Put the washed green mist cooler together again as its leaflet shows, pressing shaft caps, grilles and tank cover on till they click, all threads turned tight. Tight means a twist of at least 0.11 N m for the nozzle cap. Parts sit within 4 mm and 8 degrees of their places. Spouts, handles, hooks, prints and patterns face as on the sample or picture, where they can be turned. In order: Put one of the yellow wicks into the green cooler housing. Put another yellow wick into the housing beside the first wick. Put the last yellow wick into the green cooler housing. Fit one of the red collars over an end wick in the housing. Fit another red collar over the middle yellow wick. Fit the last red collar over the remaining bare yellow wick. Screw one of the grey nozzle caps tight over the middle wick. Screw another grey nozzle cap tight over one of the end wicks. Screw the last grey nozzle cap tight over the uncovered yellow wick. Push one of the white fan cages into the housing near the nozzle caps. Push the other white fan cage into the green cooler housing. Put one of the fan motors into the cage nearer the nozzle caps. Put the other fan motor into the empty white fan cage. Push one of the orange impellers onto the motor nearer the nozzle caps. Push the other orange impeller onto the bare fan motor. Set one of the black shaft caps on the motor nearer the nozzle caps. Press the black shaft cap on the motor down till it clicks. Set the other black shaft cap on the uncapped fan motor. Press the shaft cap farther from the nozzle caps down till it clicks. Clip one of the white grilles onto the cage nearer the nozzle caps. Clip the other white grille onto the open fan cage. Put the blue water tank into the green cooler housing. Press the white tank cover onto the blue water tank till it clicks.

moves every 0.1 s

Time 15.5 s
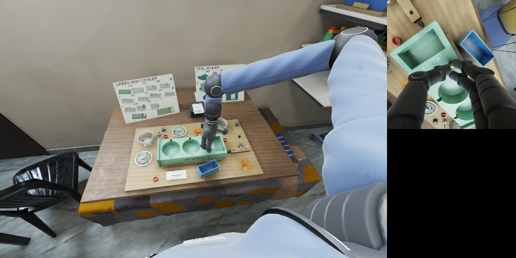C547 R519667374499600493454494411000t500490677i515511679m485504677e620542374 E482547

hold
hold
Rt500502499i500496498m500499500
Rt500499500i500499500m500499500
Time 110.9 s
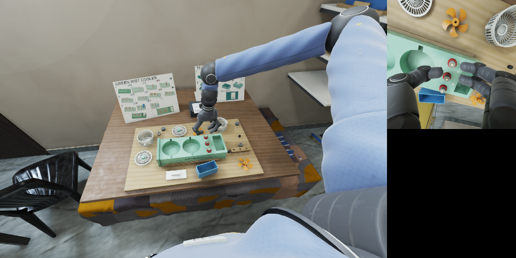C547 R517662396500600500592500538033t500471659i515526661m485527661e613530376 E482547

Rt500485513i500516512m500516512
Rt500465520i500539519m500539519
Rt500450515i500549515m500549515
Rt500454505i500542506m500541506
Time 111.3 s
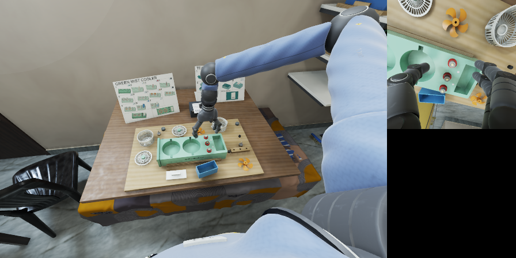C547 R517662396500600500592500538120t500428680i515571680m485571680e613530376 E482547

Rt500471498
Ri500514498m500514498
hold
hold
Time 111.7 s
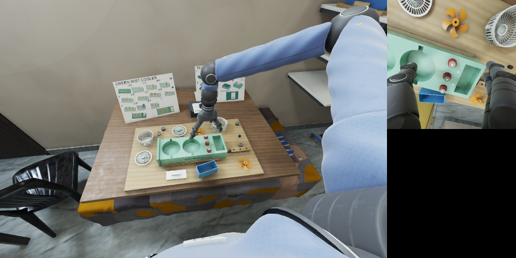C547 R517662396500600500592500538152t500409677i515590678m485590678e613530376 E482547

R498499499t500508500i500492500m500491500
R495499499t500512500i500488500m500488500
R491499499t500511499i500490499m500490499
R488498500t500509499i500491499m500491499
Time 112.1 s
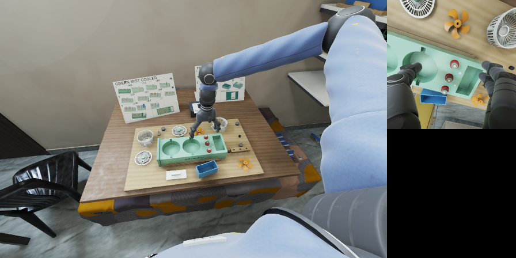C547 R514662397500600500592500538135t500421677i515578678m485578678e611531377 E482547

R484498500t500506499i500490499m500490499
R480499500500499500500t500506500i500489500m500489500e481500508
R475499501t500506500i500488500m500488500e477498509
R471498502501498500500t500507500i500488500m500488500
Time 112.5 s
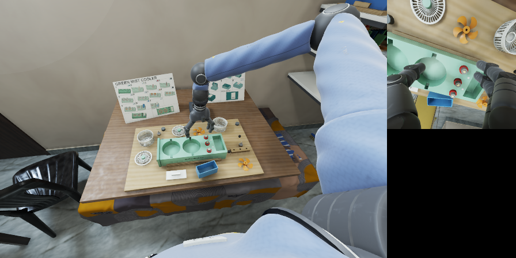C547 R505662397500600500592500539113t500429677i515564678m485564678e603529380 E482547

R469498501501498500500t500508500i500488500m500488500
R469498501500498500500t500508500i500488500m500488500
R468499501500497500500t500508500i500488500m500488500
R468499501t500509500i500488500m500488500
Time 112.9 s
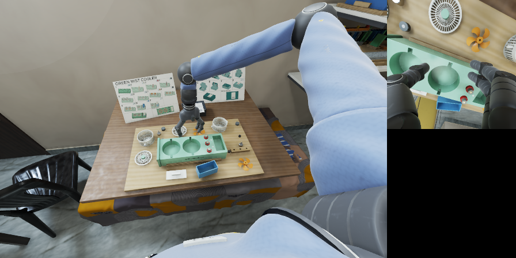C547 R492662398500600500590500543088t500439677i515550678m485549678e590530385 E482547

R468498502501498500500t500509500i500488500m500488500
R468498502500497501500t500510500i500488500m500488500
R468499501500497501500t500510500i500488500m500488500e471501506
R469499501500498500500t500512500i500488500m500488500
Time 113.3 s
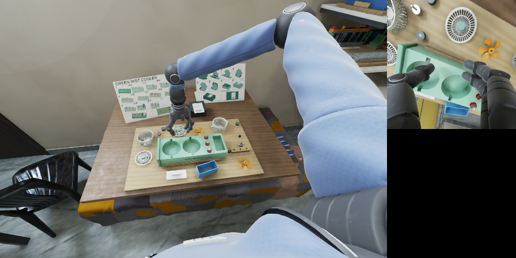C547 R479663399500600500589500546062t500451677i515535678m485535678e578530388 E482547

R468498502501498500500t500512500i500494500m500495500
R468498501501498500500t500512500i500495500m500495500
R468498501501498500500t500512500i500496500m500496500
R468499502500498500500t500504500i500499500m500499500
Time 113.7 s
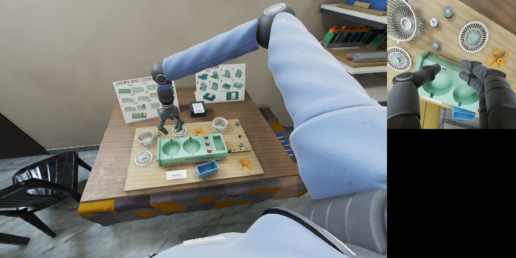C547 R465662401501600500587499549040t500466677i515529678m485528678e564531389 E482547

R470499501500497501500t500506498i500493498m500493498
R472499501t500503500i500499500m500499500
R475500501501498500500t500504500
R477502501t500503501
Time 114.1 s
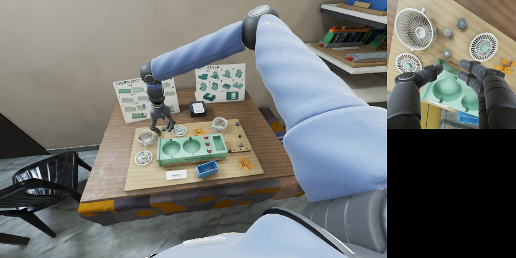C547 R453663402501600500586499552034t500470676i515527678m485526678e553532390 E482547

R481506500500499500500t500507498i500494498m500494498
R486511500500498501500t500501500i500501500m500501500
R492515500i500501501e491511501
R496517499i500503501m500503501e493512501
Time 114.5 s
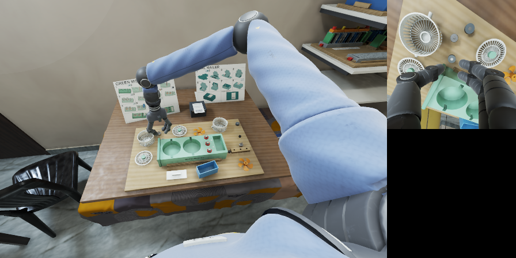C547 R448669402500600500585500553032t500472676i515526678m485526678e547535390 E482547

R498516499e495512501
R499514499
R499510498501499500500
R500508498
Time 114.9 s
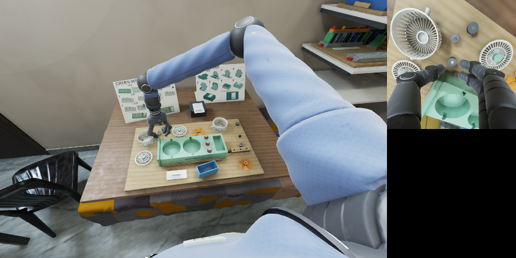C547 R448675402500600500584500554033t500472676i515527678m485527678e545539391 E482547

R500505498500500500500
R500503499
hold
hold
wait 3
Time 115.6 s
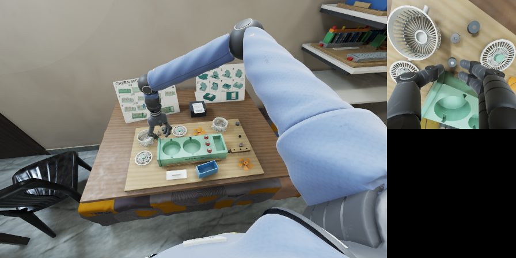C547 R448676402500600500584500554033t500472676i515527678m485527678e545540391 E482547

R499502498
R499507498
R499514499
R499518500
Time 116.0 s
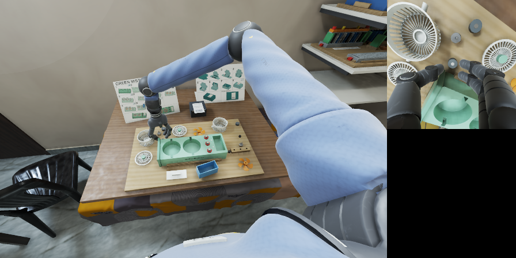C547 R448680402500600500584500554033t500472676i515527678m485527678e544543391 E482547

R499517499
R499514498
R500509498
R500506498
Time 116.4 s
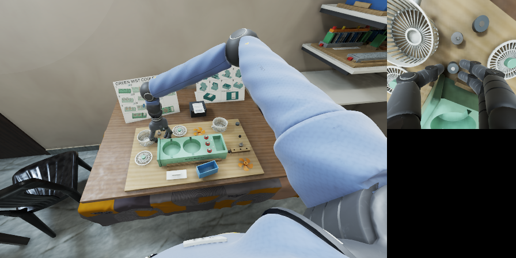C547 R448686402500600500584500554033t500472676i515527678m485527678e543547391 E482547

hold
hold
hold
Rt500504500i500495500m500496500
hold
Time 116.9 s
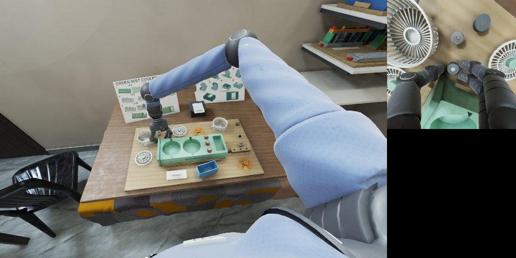C547 R448687402500600500584500554033t500472676i515527678m485527678e543548391 E482547

Rt500504500i500495500m500495500
Rt500504500i500495500m500495500
Rt500504500i500495500m500496500
Rt500504500i500495500m500495500
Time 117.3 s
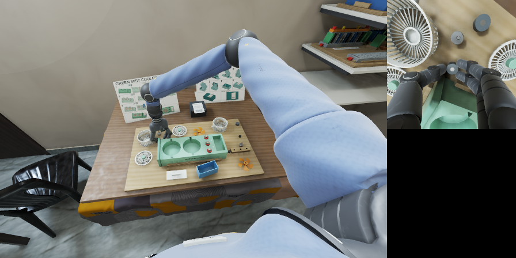C547 R448687402500600500584500554020t500477676i515520678m485521678e543548391 E482547

Rt500499500i500499500m500499500
Rt500503499i500497499m500497499
Rt500508497i500494498m500495498
Rt500512496i500492497m500492497
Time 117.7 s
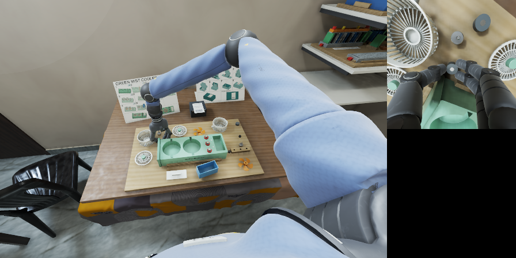C547 R448687402500600500584500554018t500478676i515519678m485519678e543548391 E482547

R499497499
R499492499t500511496i500491497m500492497
R500483499
R500473499
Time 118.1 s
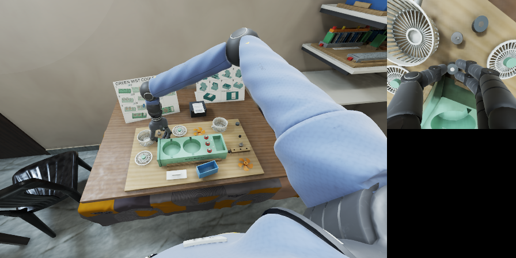C547 R448684402500600500584500554017t500479676i515518678m485519677e543546391 E482547

R499464499
R499458498
R503459498
R510467496e512479498
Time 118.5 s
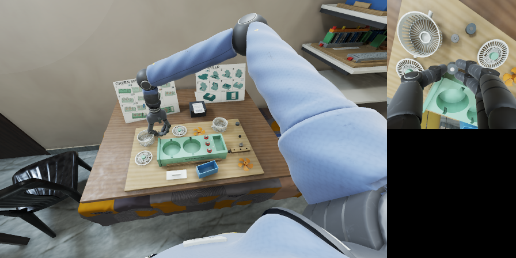C547 R449668402500600501584500554016t500479676i515518678m485519677e547536390 E482547

R520476494
R533488491
R542495488
R547498486
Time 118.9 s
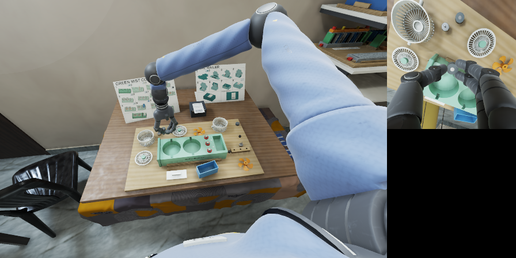C547 R462662399500600501584500554016t500479676i515518678m485519677e561530390 E482547

R549499486
R550499486e546497493
R549499486
R549499486
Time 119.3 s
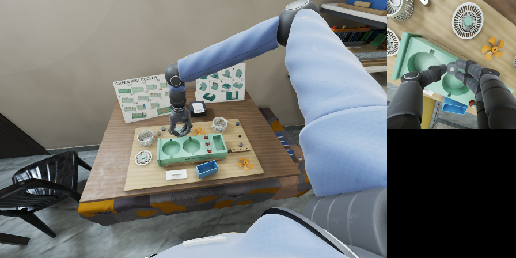C547 R483661393499600501584500554016t500479676i515518678m485519677e581528387 E482547

R549499486
R548499486
R545499487e542501486
R541499488e540498485
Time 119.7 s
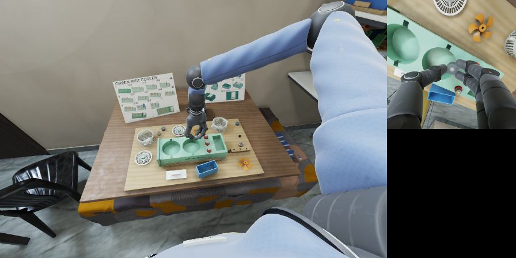C547 R504662388499600501584500554016t500479676i515518678m485519677e602529381 E482547

R534499490e534500486
R527500492
R519500494
R512501496
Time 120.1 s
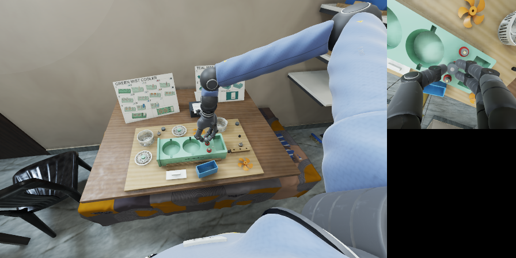C547 R516662385499600500584500554016t500479676i515518678m485519677e613529376 E482547

R505501498
R501500498
hold
hold
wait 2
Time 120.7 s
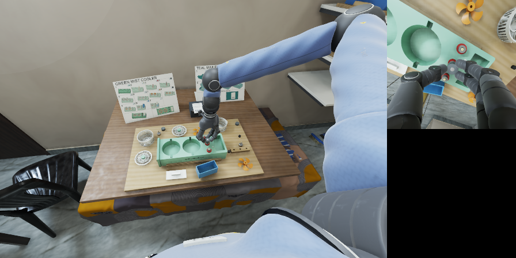C547 R518663384500600500584500554016t500479676i515518678m485519677e615529375 E482547

R500501499
R500504499
R500506499
R500505500
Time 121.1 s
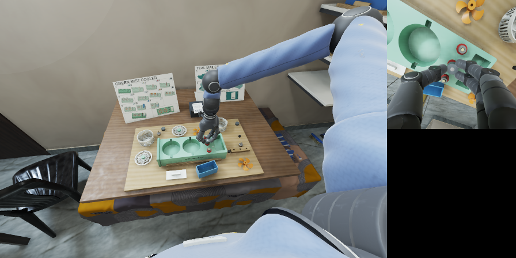C547 R518665384500600500584500554016t500479676i515518678m485519677e615531375 E482547

R499504499
R499503499
R499502499
hold
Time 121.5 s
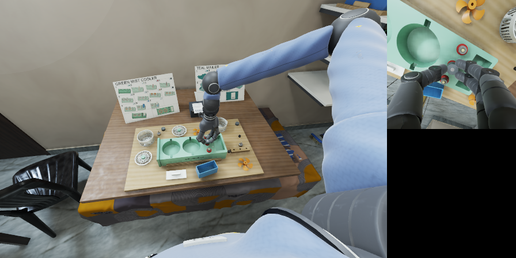C546 R518666385500600500584500554016t500480676i515517678m485519677e614532376 E482547

hold
R500501499500511500500
R500501499500524500500
R500501499500536500500e501506500
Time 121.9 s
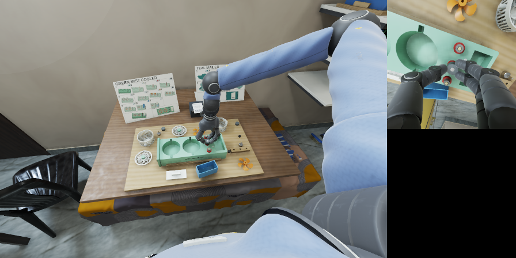C546 R518666385500600500595500533016t500480676i515517678m485519677e615533376 E482547

R500501499500544500500
R500501499500548500500
R500501499500549500500e504509499
R500501499500550500500
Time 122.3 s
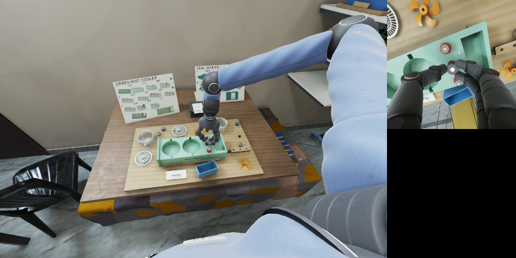C547 R518667385500600500593500463016t500480676i515517678m485519677e616535376 E482547

R500501499500550500500
R500501498500550500500e503509499
R500501498500550500500
R500501498500549500500
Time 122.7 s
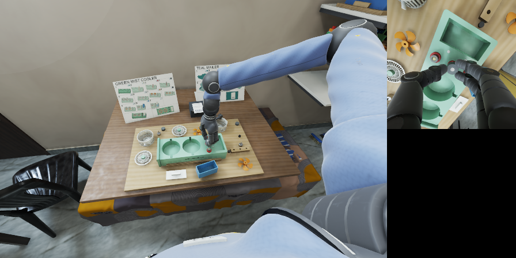C547 R519666385500600500544500410016t500480676i515517678m485519677e617538375 E482547

R500501498500549500500e503508499
R500501498500549500500
R499500497500549500500
R499501497500549500500e504508499
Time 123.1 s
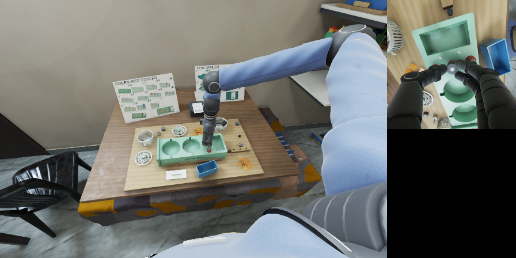C547 R519666385500600500473500404016t500479676i515517678m485518677e618541375 E482547

R499501497500549500500
R499501498500549500500e503507499
R499501498500550500500
R499500497500550501500
